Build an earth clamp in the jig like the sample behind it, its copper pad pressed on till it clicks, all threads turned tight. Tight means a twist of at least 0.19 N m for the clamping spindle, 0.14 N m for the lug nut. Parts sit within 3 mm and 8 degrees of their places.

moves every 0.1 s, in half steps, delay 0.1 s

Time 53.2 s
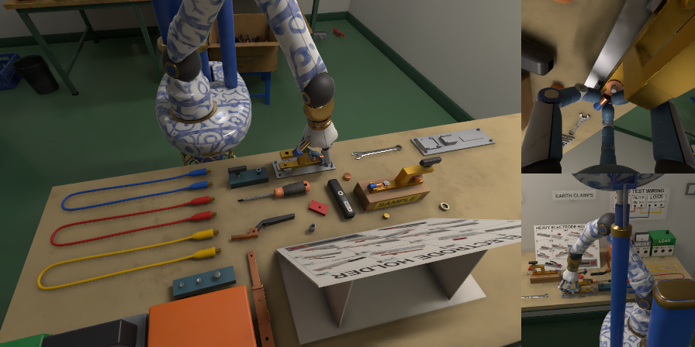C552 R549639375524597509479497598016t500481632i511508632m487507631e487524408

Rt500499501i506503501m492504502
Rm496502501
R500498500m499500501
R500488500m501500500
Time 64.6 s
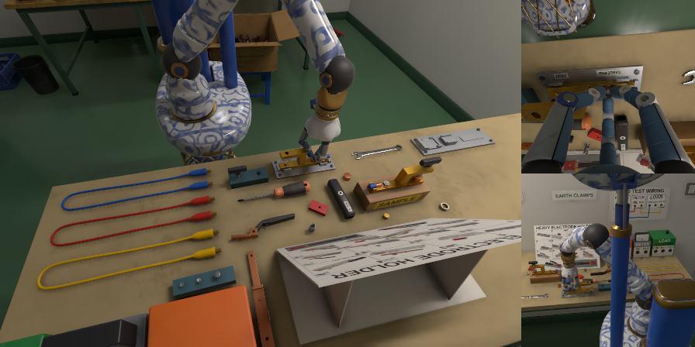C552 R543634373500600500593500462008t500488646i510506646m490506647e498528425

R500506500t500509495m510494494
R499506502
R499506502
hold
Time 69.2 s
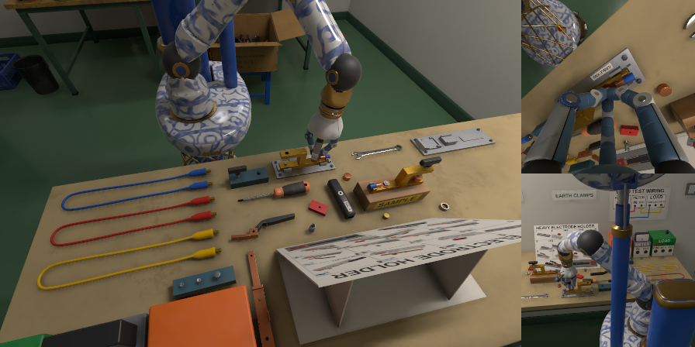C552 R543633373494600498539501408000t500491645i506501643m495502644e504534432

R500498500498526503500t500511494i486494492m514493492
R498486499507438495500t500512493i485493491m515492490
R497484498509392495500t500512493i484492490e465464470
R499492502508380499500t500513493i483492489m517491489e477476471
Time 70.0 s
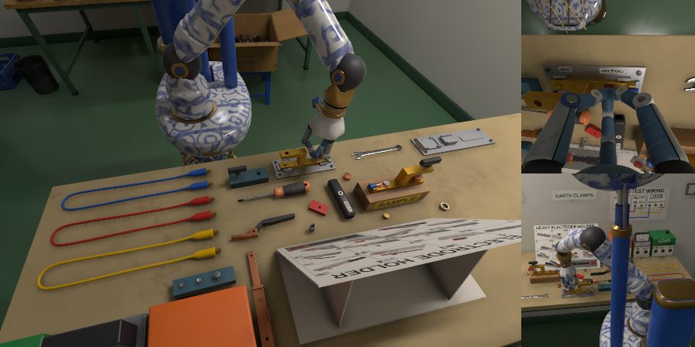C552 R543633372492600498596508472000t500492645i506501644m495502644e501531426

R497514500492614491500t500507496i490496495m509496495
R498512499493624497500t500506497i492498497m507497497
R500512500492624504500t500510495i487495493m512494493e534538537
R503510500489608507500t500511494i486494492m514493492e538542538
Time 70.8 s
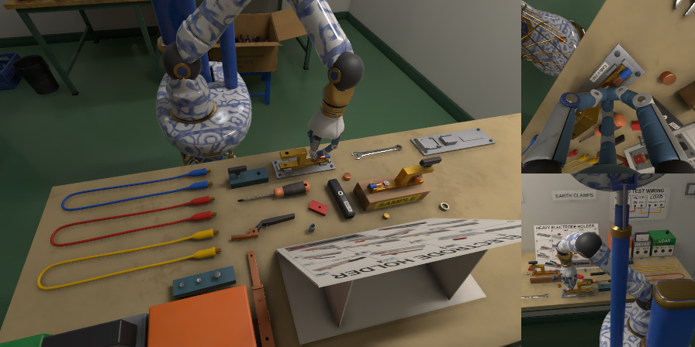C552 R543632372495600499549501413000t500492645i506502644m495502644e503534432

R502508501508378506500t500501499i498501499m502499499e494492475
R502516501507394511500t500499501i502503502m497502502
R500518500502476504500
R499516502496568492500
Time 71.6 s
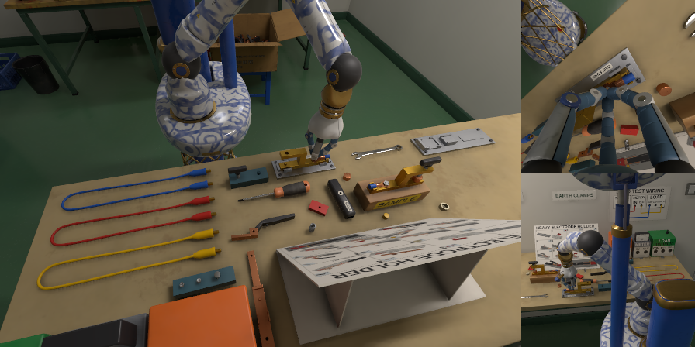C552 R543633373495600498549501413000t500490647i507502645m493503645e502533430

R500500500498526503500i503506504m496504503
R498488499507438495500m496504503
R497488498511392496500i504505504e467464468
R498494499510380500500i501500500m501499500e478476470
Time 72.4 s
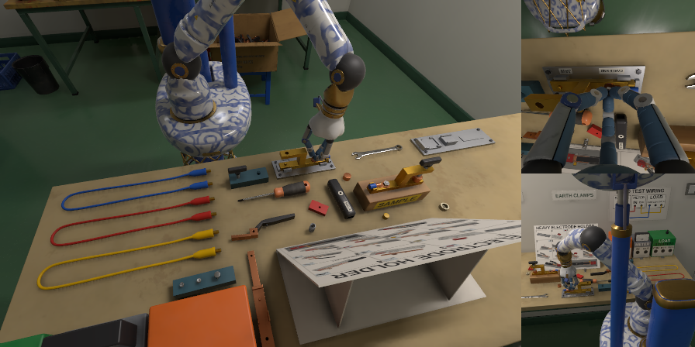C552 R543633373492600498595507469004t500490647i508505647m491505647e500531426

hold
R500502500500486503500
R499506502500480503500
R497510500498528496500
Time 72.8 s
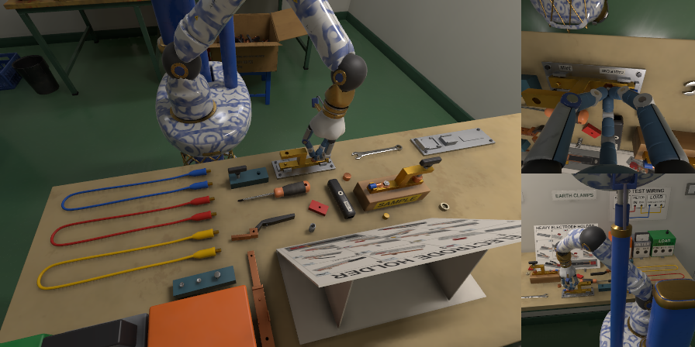C552 R544633373491600498597509476003t500490647i508505647m492505647e501531426

R494514501495586491500
R496514499493616492500e516514528
R497512500493624497500e525524536
R500512500490624503500e533536539
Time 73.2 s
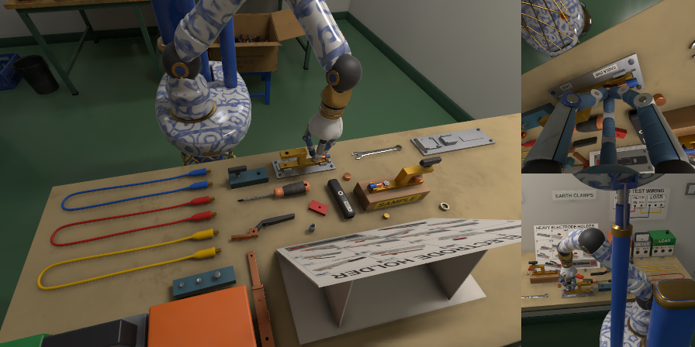C552 R543633373495600499567503425003t500491646i509505647m493506646e501531428

R502508501489608507500i499500499m499499501
R500496500498526503500t500498501
R497486500507438495500m499498500
R497486500509390495500e465462470
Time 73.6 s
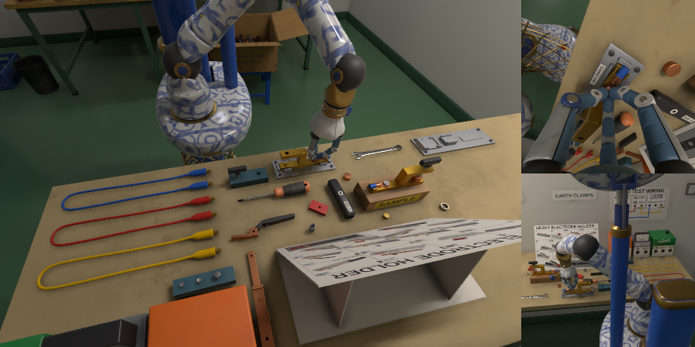C552 R543633373492600498530501405003t500491647i508505646m492505647e505536434

R500492500508380499500m500500499e475476470
R503508500509378507500t500501500i500500501m500501500e492492471
R501518498507394511500e504504475
R500518500502476501500
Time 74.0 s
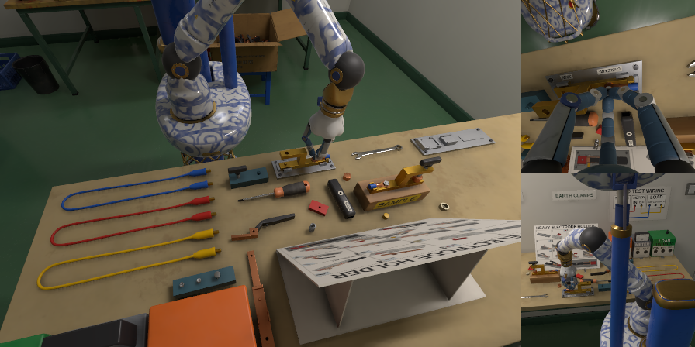C552 R543633373492600499592507461003t500490647i508505647m492505646e500531427

R497514500496566492500
R496514499493614492500
R497512500493626497500i502502501e525524536
R498512499489624504500i502502502e536538542
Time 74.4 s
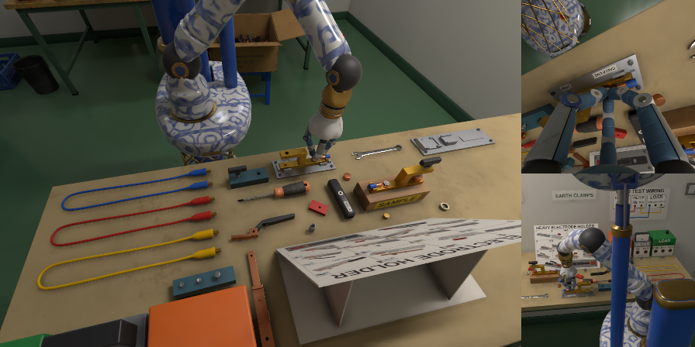C552 R543633373495600499566502425002t500491647i507503645m492505646e501531428

R500510500489608507500m500499500e537542537
R498498499498528503500
R497486500507438495500t500499500i502503503
R496486499509390495500
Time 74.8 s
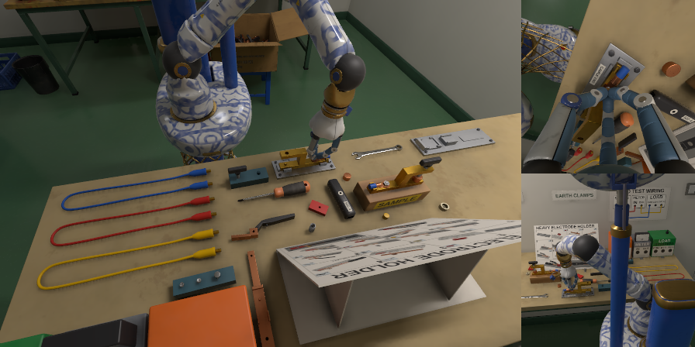C552 R543633373492600498530501405003t500491647i508505647m491505647e506536434

R499492502508378499500i500500499e474474469
R503508500509378507500i499499499e494494472
R503516500507396511500e506506477
R500518500500478503500
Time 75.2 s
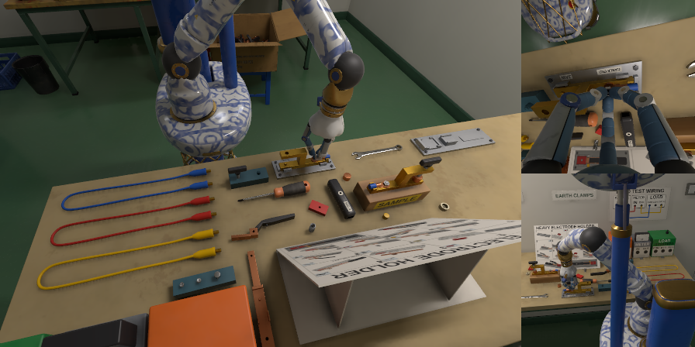C552 R543633373492600499592507461004t500490647i509505647m492505646e500531427

R497514500495566493500i500499500
R497512500493614492500t500501500
R497510500494616495500e520520529
R497510500496576499500
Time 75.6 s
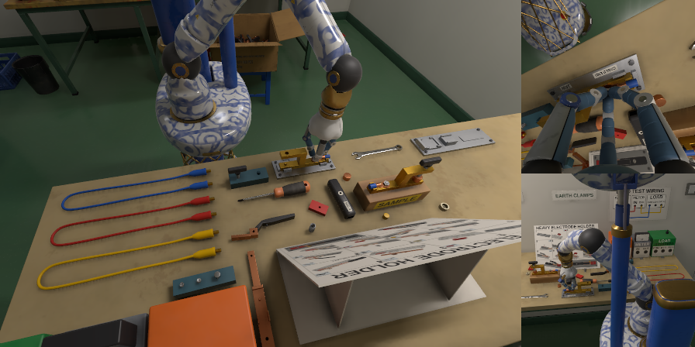C552 R543634373495600499567503426003t500490647i509504646m492505646e501532428

R500510500498532499500
R500510500500508500500i499500500
hold
R500510500499510502500
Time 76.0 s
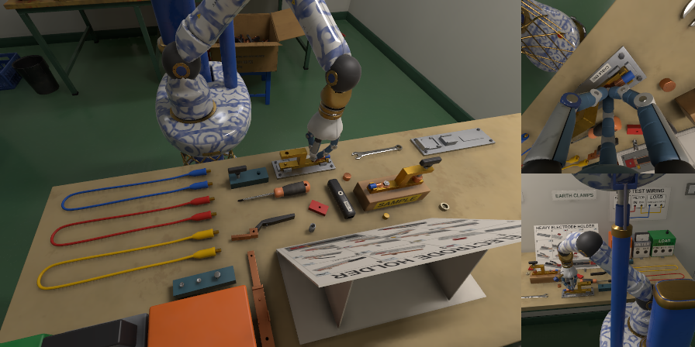C552 R543634373495600499549501413003t500491646i509504646m492505646e503533431

R500510500495552503500m501499501
R500510500492580507500
R500498500498522503500i499501501e508508509
R498486499507436495500
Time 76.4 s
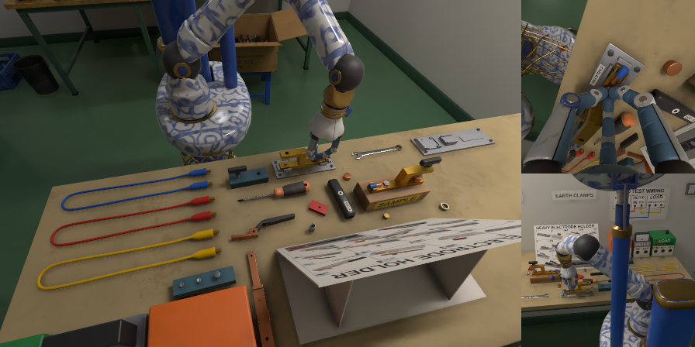C552 R543634373491600498518500402003t500491646i509505646m492505647e506536434

R497488500511390496500e468466469
R500494500510380500500e475476470
R503508500508378506500i500499499m500500499
R501516498507394511500
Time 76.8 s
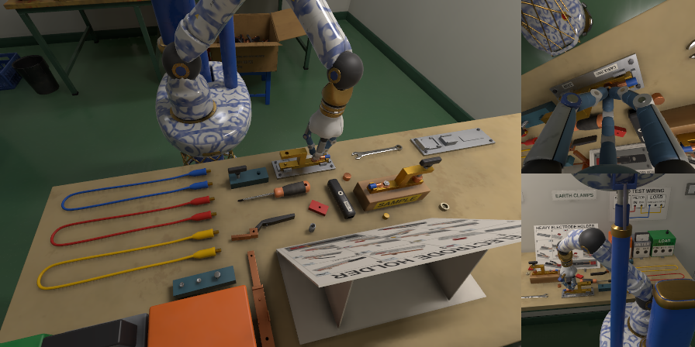C552 R543632373494600499582504443002t500491647i508505647m492504647e501531429

R500518500500478503500e508508496
R497518500496566492500e512510517
R494516501493614492500m500501500e518516529
R497514500493624497500t500499501i502500502e525524533
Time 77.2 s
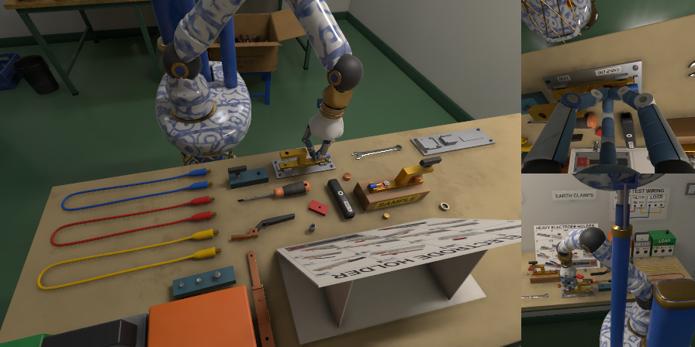C552 R543633373495600499581503442001t500492646i507505645m492505646e501531427

R500514500489624504500t500498501e534536537
R500512500489610507500e535540536
R500500500498528503500i502500502e507510511
R497490500507436495500t500497501
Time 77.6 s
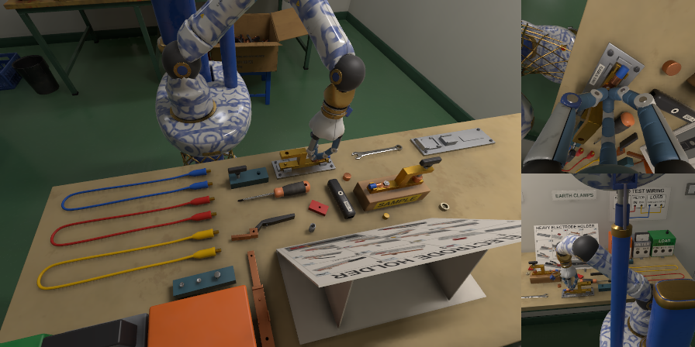C552 R543634373491600498518500402002t500492646i507505646m492505646e506536434

R497488500509390495500i503500502
R500492500508380499500t500499500i500499500e475474470
R503508500509378507500t500501500i499500499e494494472
R502518501507394511500e506504477
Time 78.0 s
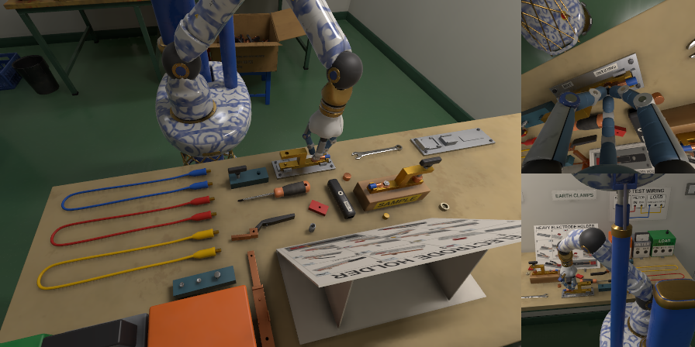C552 R543632373494600499582504442005t500489647i510505648m492505646e501531429

R500518500500476503500e508506493
R497514500496568492500e508508512
R497514500493614492500e516514525
R497512500493624497500e522524533
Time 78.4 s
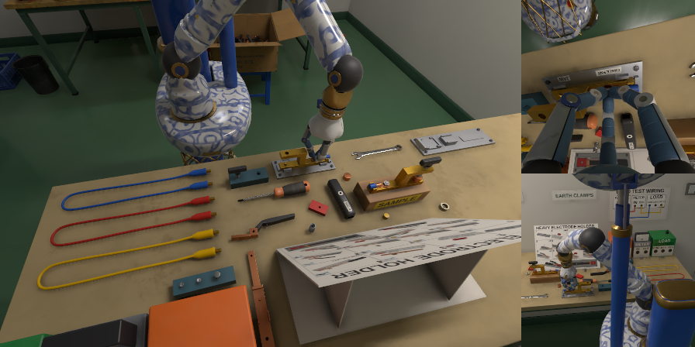C552 R543634373495600499582504442004t500490647i509505646m492505646e501531427

R500512500490626503500t500501500e533536539
R502508501489610507500i498500500m500499501
R500498500496526502500
R498486499507436495500
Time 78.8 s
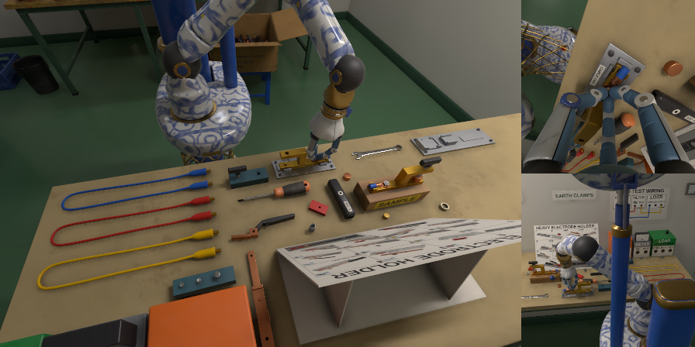C552 R543634373491600498519500402004t500491646i509505647m492506647e506537434

R498486499511392496500e467464468
R500494500508382499500e475476470
R502508501508378506500i501500500
R500516500507394511500t500499500
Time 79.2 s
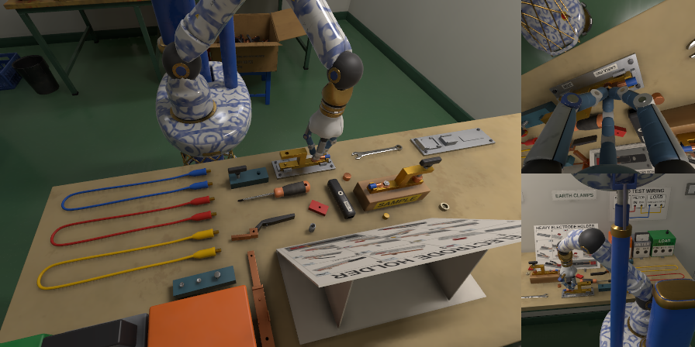C552 R543632373494600499582504443002t500491647i508505646m492505647e501531429

R501518498503478502500e509508495
R497518500496566492500e513510516
R496516499493614492500m500501500e516516528
R497514500493624497500i501501502m500501500e523524532
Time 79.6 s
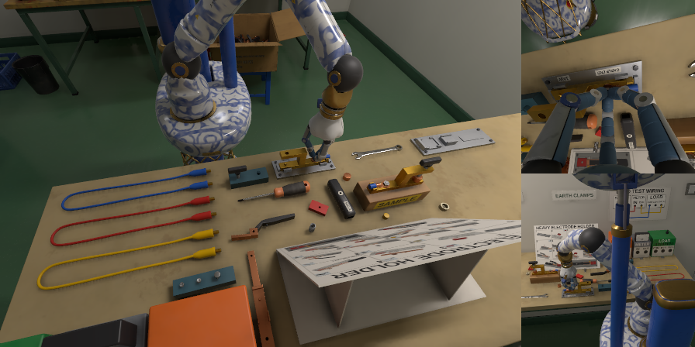C552 R543634373495600499582503442002t500491646i508504645m492504647e501531427

R500514500489626504500m500501500e534536537
R500512500489610507500i501502503e535540536
R499500502498526503500
R497488500507438495500m501501500
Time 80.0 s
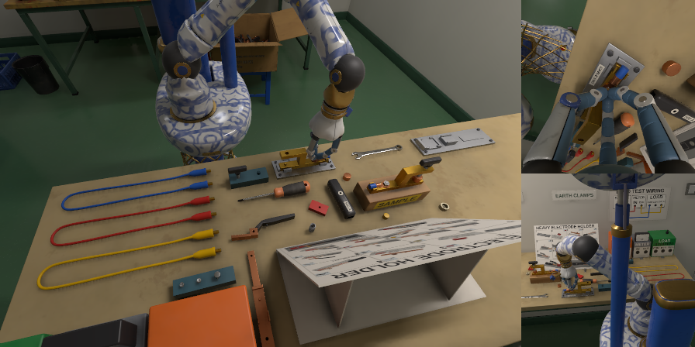C552 R543634373492600498519500402002t500491646i507504646m491505647e506537434

R497488500511390496500t500500501i503501502
R500494500510378500500i501500500e477476468
R503508500508380506500i500499499m500499500
R500518500507396511500
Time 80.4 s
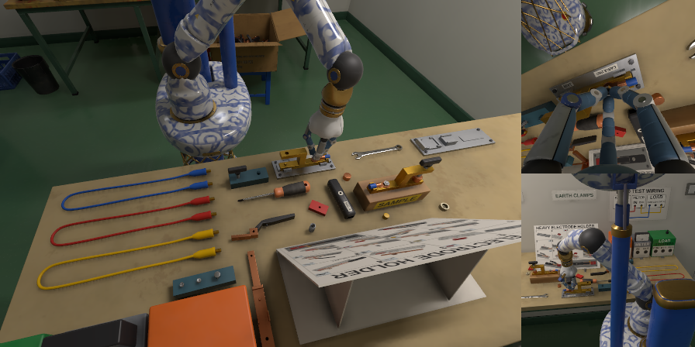C552 R543632373494600499582504443004t500490647i509506648m492505647e501531429

R500518500500478503500t500500499
R497516500496566492500e510510516
R496514499493614492500e518516529
R497514500493624497500m500501501e525524533
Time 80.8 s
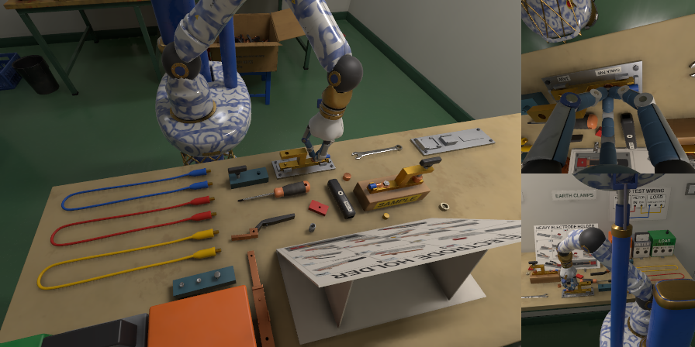C552 R543634373495600499575503434003t500491646i509505646m492505646e502532429

R500512500489626504500i499500500e533536539
R502510501489608507500t500500501e534540537
R500498500499526502500m499500501e506508512
R497486500507438495500
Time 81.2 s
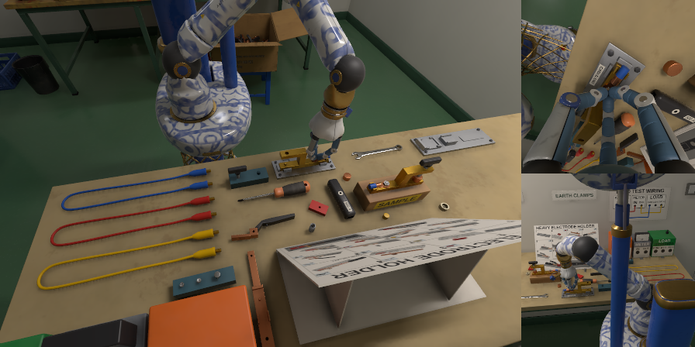C552 R543634373491600498519500402003t500491646i509505646m492505647e506537434

R497488500509392495500
R500494500508378499500
R503508500509378507500e492492471
R503516500507396511500e506506479
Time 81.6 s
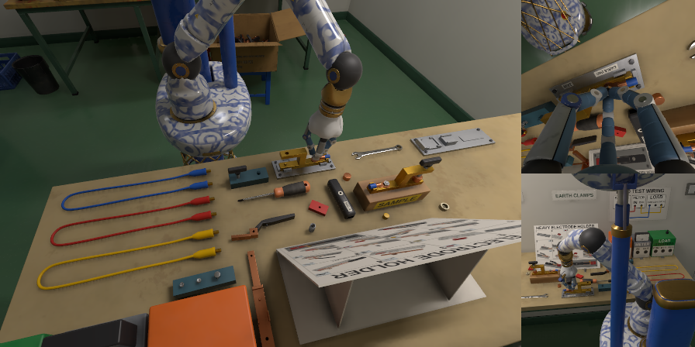C552 R543632373494600499582504443003t500491647i508505646m491505647e501531429

R500518500500478503500e508508496
R496516499496568492500e510508513
R496516499493614492500i502501502e516516525
R498514499493624497500m501500499e523524532
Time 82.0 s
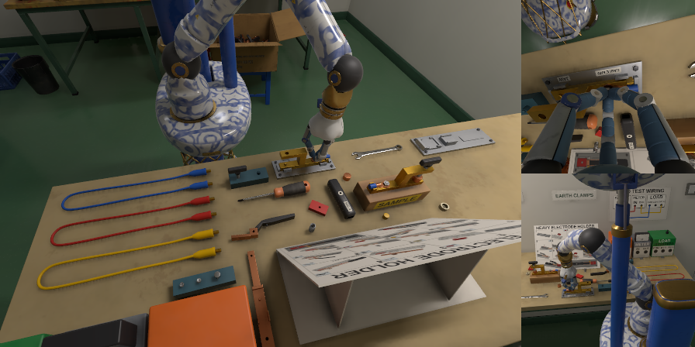C552 R543634373495600499581504442002t500491646i507504645m491505647e501531428

R500514500489624504500e533536539
R500512500489610507500e535540536
R500500500498528503500e507510511
R497488500507438495500t500499501i503500503m501499500
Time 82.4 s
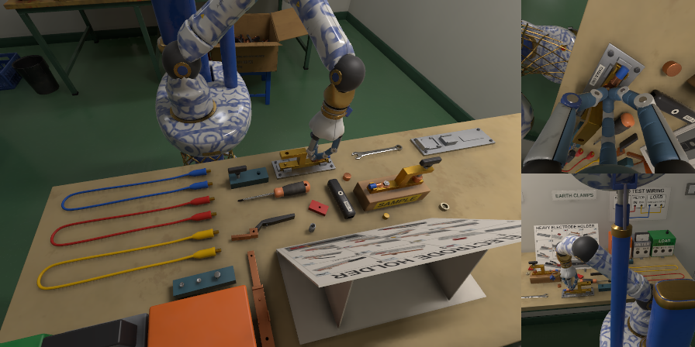C552 R543634373491600498518500402002t500491646i507505646m492505646e506537434

R496488499509390495500t500498500
R498494499508378499500t500499500i500499500e475474470
R503508500508378506500i499500499m499500500
R503516500507396511500t500501500m499500500
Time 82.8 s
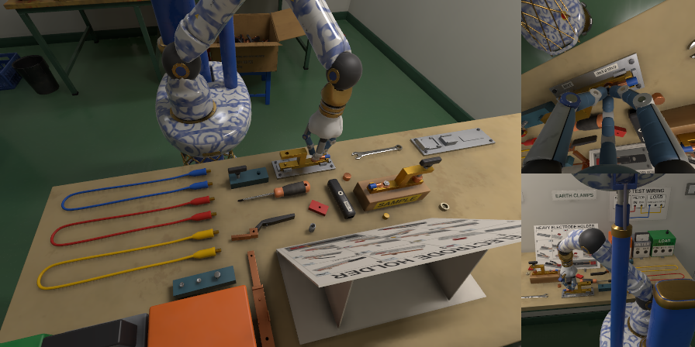C552 R543632373494600499582504443004t500490647i509505648m492504646e501531429

R500518500502478504500i499500499
R497516500495566493500e512510517
R497514500492614491500m500501501e516516531
R497514500494616495500e522522530
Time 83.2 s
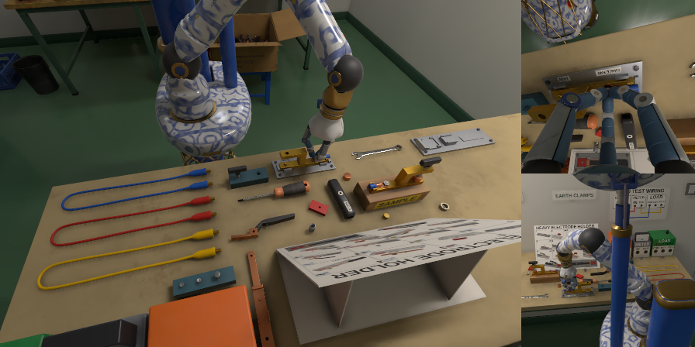C552 R543634373494600498582504442003t500491646i509504646m492504646e501532427

R498512499496576499500
hold
R500512500500508500500i499501501
Rt500499501
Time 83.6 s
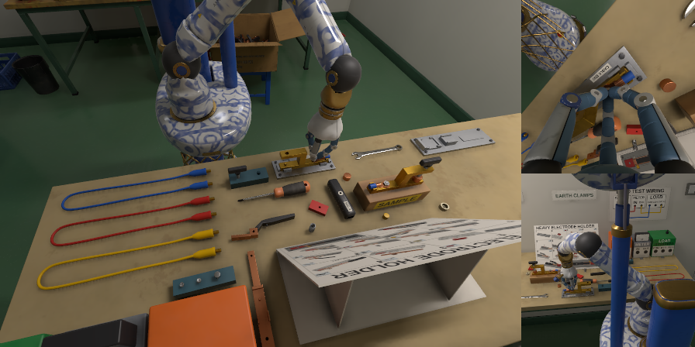C552 R543634373495600499549501413003t500491646i509504646m492505646e504534432

R500512500500510500500
R500512500495552506500
R500510500491580508500i499501500
R500498500498520503500
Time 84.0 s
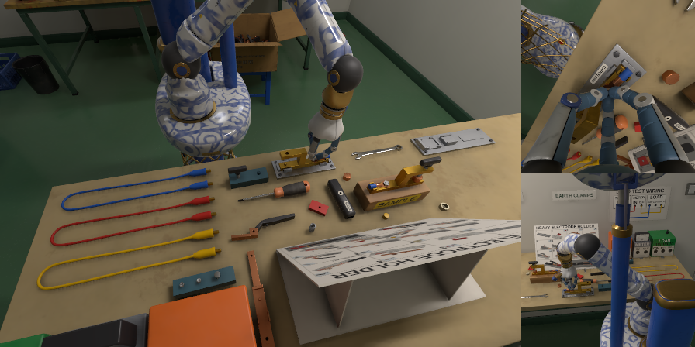C552 R543634373492600498528501404003t500491646i509505647m492505647e505535433

R497486500507436495500m500501501e477474484
R497486500509392495500e468466472
R500494500508382499500i500499500m500500499e475474470
R503508500509378507500m500499499
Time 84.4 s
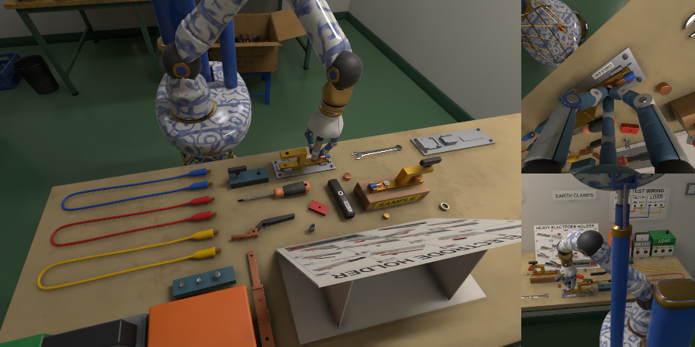C552 R543632373495600499567503426004t500490647i508506647m492506648e502533431

R503518500507394511500t500500499
R500518500502476501500e507508495
R496516499496568492500e510510516
R496514499493614492500t500501500i502501501e517516527
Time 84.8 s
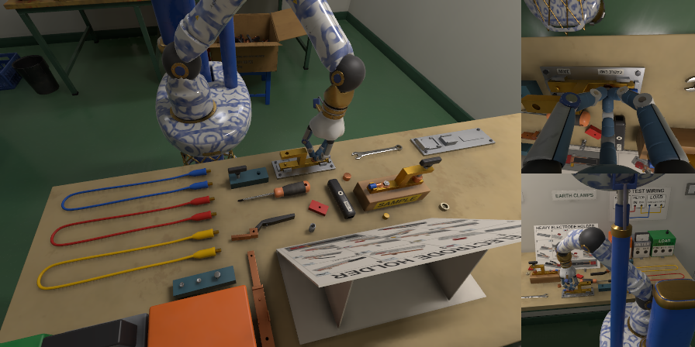C552 R544634373493600499592506460002t500490646i507504645m491505647e501531427

R496512499493624497500i502501502e523524532
R497512500489624504500i502501502e533536539
R500510500489610507500t500500501i502501502e535542536
R500498500498528503500i502501502
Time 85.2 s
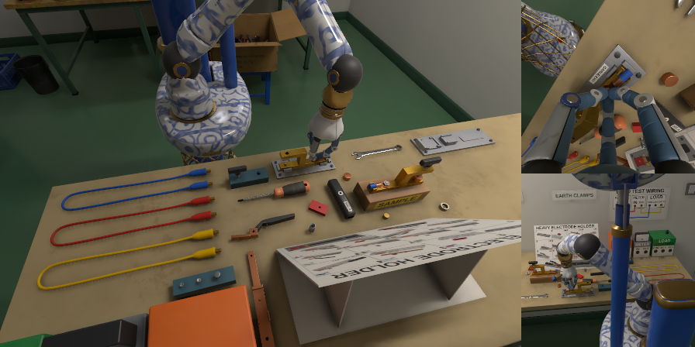C552 R543634373493600498530500404002t500491646i507504645m492505647e505535433

R497488500507438495500t500499501i503501503
R496486499509392495500i502500502
R497492500508378499500i500499500e475474470
R503508500509378507500i499499499
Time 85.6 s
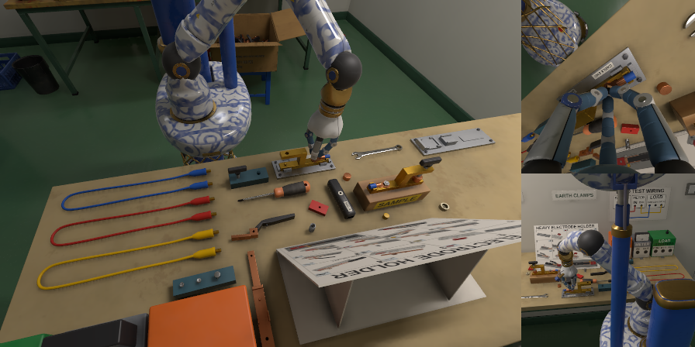C552 R543632373495600499567502426004t500491647i510505648m491505647e502532431

R504518501507394511500
R500518500500476503500i499500499
R497514500495566493500
R496514499493614492500e519516528
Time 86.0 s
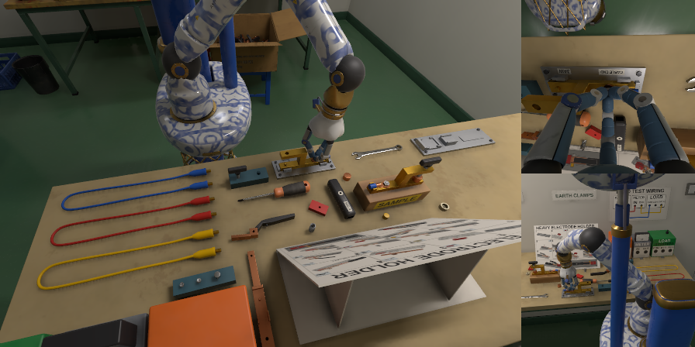C552 R543634373493600498592506460003t500491647i509504646m491505646e501531427

R498512499493624497500e525526536
R500512500490626503500t500499500e534538540
R500510500489610507500
R500498500496526502500i498501500
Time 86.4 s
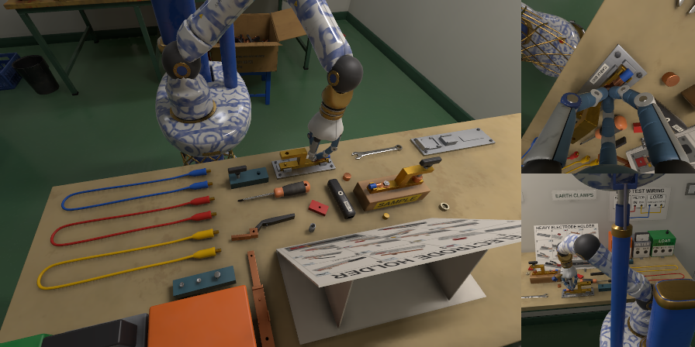C552 R543634373493600499529501404003t500491646i509505646m492505646e505535433

R498486499507438495500
R497486500509392495500e465462470
R500494500508380499500i500499500e474474472
R502508501508378506500
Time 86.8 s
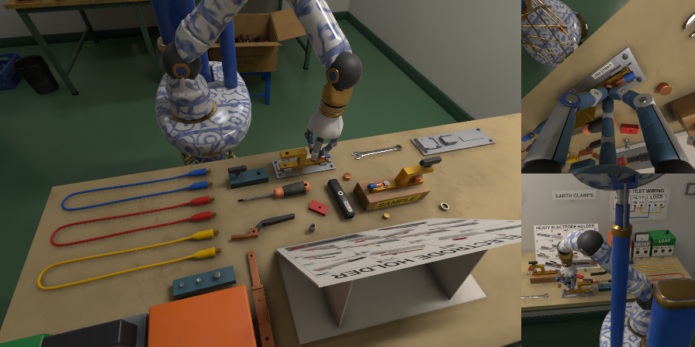C552 R543632373495600499567503426003t500490646i507505646m491505646e502533431

R501516498507396511500
R500518500502478504500
R497516500495566493500e512510517
R496514499493612492500e518518532
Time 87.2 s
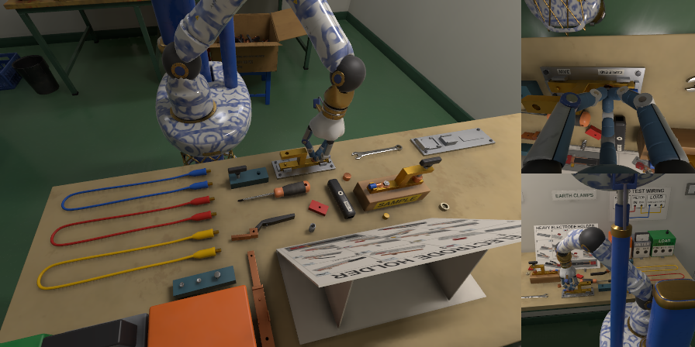C552 R543634373494600499587505451002t500491646i507504645m491505646e502532428

R496514499493624497500i502501502e525526536
R498512499490626503500i502501502e533536539
R500510500489610507500m501500500
R499498502498528503500t500499501
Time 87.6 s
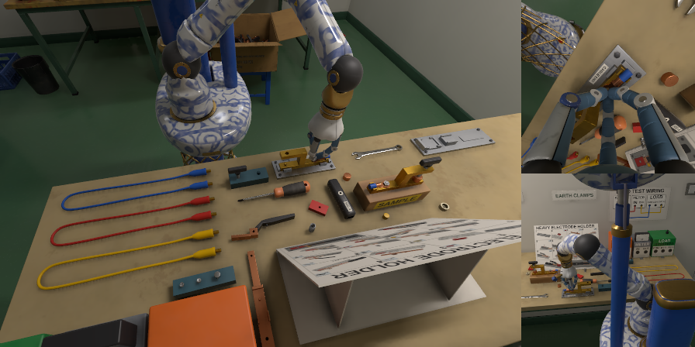C552 R543634373493600498529501404002t500491646i507504645m491505647e505535433

R497488500505438497500i502502502
R496486499509390495500i502501502e465464470
R498492499508378499500i501500500e475474470
R503508500509378507500t500501500i499499499e492490471
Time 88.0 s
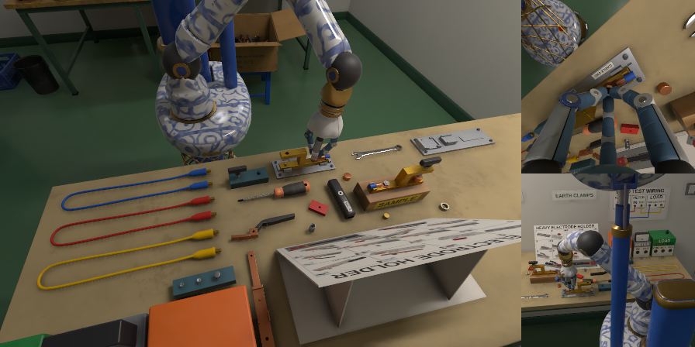C552 R543632373495600499567503426004t500490647i509506648m492505646e502533431

R503518500507396511500e504502475
R500520500500478503500
R497516500495566493500
R496514499493614492500m499500500
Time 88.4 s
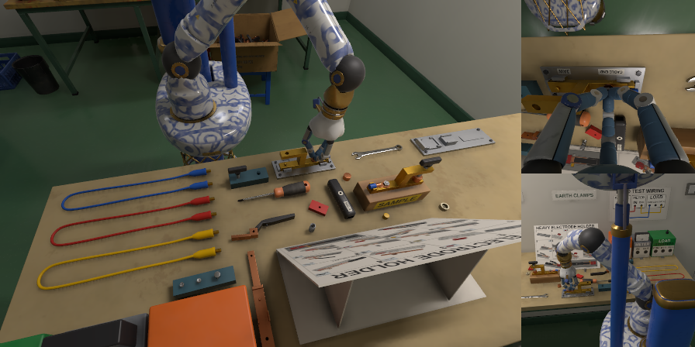C552 R543634373493600498592506460002t500491647i508504646m492505646e502532427

R497514500493624497500t500499500e522526533
R498514499490626503500i501500501e534540540
R500510500489610507500i501500502e536542539
R500498500498526503500m500499500e507508511
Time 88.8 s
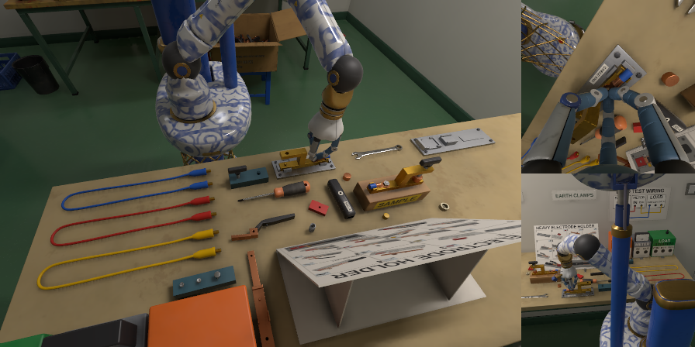C552 R543634373493600499529501404002t500491646i508505645m492505646e505536433

R497488500507436495500
R496486499509390495500t500499501
R500492500508380499500e475474470
R503508500508378506500i500500499e494494475
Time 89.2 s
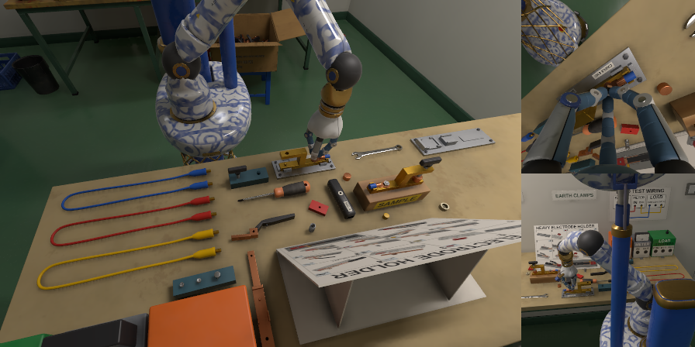C552 R543632373495600499567503426004t500490647i509505647m492505646e502533431

R502518501507396511500
R500518500502478504500
R497516500495566493500t500501500
R496514499493614492500
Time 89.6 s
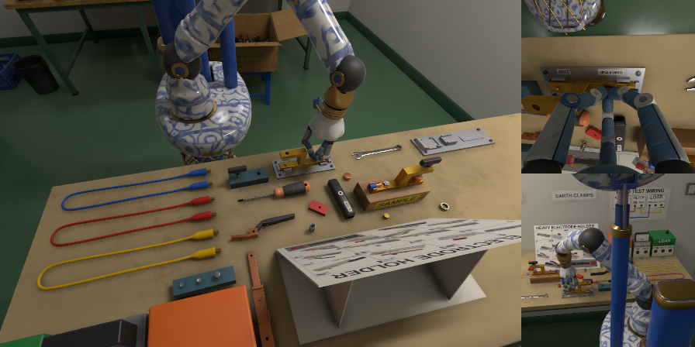C552 R544634373493600499591506460003t500490647i508504645m492504646e502532427

R496512499493624497500i501501502e524524534
R498512499489624504500i501500502e536540542
R500510500489608507500e536542539
R500498500496526502500i502500503
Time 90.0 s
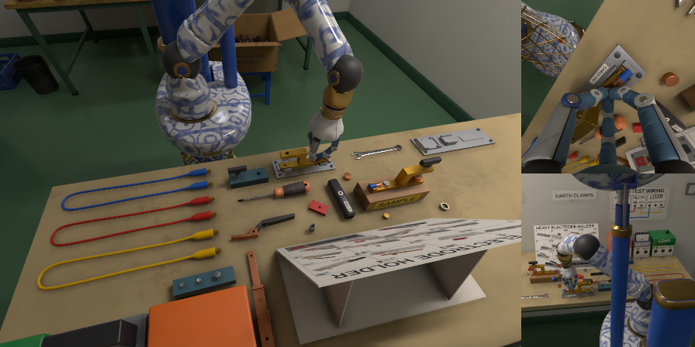C552 R543634373492600498529501404002t500491647i507505645m492505646e505536433

R497488500507438495500
R496486499511392496500i502500502
R498494499508380499500i499500499e474474469
R503508500508378506500
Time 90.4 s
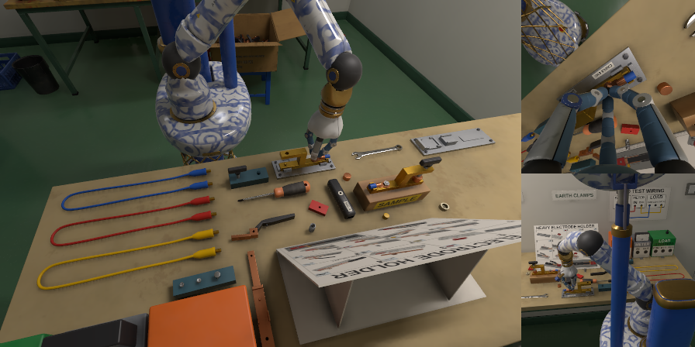C552 R543632373495600499567503426004t500491647i510505648m492505646e502533431

R503518502507394511500
R500518500502476504500
R496516499495568493500e513510516
R496514499493614492500e519518531
